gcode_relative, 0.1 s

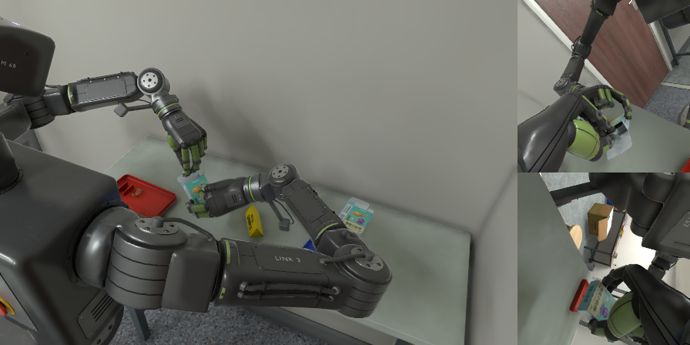R 390 -80 90, 36 80 -48, -91 41 0, 51, tips 15 13 124, 24 79 125, 6 80 126, -10 43 56, -22 42 51. L 414 -29 148, -11 -24 -97, 41 87 -26, 0, tips 16 -32 124, 24 -46 124, 6 -44 124, -11 -43 56, -22 -42 51. Base. Camera -195 -481 773, 70 31 -65, 42 -91 1

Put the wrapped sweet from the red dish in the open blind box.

T1 G91 G1 X0.0 Y0.0 Z0.0 A0.0 B0.0 C0.0 S36.1
T2 G91 G1 X-0.1 Y0.4 Z-5.1 A-1.9 B1.0 C0.0 S0.0
